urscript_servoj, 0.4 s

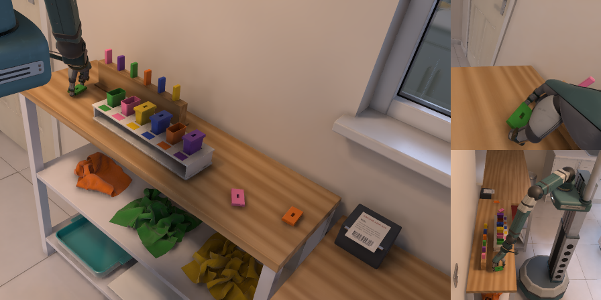R joints -42 90 67 -15 15, 518 440 17, -8 14 -99, 87 49 0, 37, tips 15 10 125, 15 81 126, 7 44 73. Torso joints 936. Camera -194 -680 737, 67 46 -58, 64 -75 15
servoj([-0.7279, 1.5718, 1.1662, -0.2605, 0.2670])
rq_move(156)
set_thumb([0.015, 0.010, 0.125])
set_index([0.015, 0.081, 0.126])
set_middle([0.007, 0.044, 0.073])
set_torso([0.936])

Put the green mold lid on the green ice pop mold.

servoj([-0.6793, 1.4271, 1.3989, -0.3490, 0.2635])
rq_move(198)
set_thumb([0.015, 0.022, 0.124])
set_index([0.015, 0.070, 0.125])
set_middle([0.007, 0.044, 0.069])
